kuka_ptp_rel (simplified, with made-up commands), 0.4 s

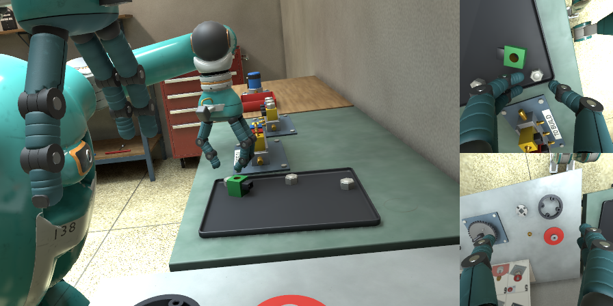R joints 17 133 29 101 -47 94 122, 408 -328 238, 0 0 -100, 0 100 0, 126, tips 0 -75 146, 12 74 147, -12 74 147. L joints 107 69 -64 127 -80 93 -113, 399 149 55, 0 0 -100, -96 28 0, 38, tips 0 27 145, 12 -27 147, -12 -29 147. Torso joints 387. Base. Camera 574 -616 317, -20 93 -30, 98 17 -13

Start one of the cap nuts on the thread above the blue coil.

L: PTP_REL {A1 -1.97, A2 -0.39, A3 -0.99, A4 0.31, A5 -2.57, A6 -1.26, A7 0.45}
L: GRIP(26.9)
L: SET_thumb({thumb_x 0.0, thumb_y -9.5, thumb_z -2.0})
L: SET_index({index_x 0.0, index_y 7.4, index_z -1.0})
L: SET_middle({middle_x 0.0, middle_y 6.8, middle_z -1.0})
